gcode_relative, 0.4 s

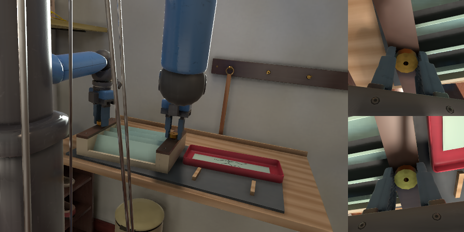R 446 -149 96, 0 0 -100, -8 -100 0, 32. L 466 131 97, 0 0 -100, -46 -89 0, 31. Base. Camera -401 -285 390, 95 16 -26, 19 -98 9

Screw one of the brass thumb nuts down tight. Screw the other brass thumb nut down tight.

T1 G91 G1 X0.4 Y-0.7 Z-0.2 A-0.1 B0.0 C-2.0 S0.2
T2 G91 G1 X-0.6 Y0.6 Z-0.3 A0.0 B0.0 C-1.8 S0.0
